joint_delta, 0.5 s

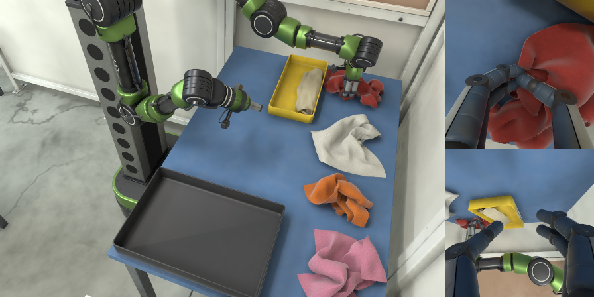R joints 15 -6 141 41 -89 -157, 429 -139 150, 7 70 -71, -100 7 -3, 45, tips 0 -32 146, 12 31 147, -12 31 147. L joints -7 51 41 -36 -108 -70, 716 203 14, 1 -2 -100, -33 94 -2, 0, tips 0 3 141, 12 -2 143, -12 -4 144. Torso joints 525. Base. Camera 665 -932 892, -24 61 -75, 93 37 0

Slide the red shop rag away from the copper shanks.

R500500501500500500499t500500500i500500500m500500500 L500474588477483413500t500488494i500509495m500510495 B500500500
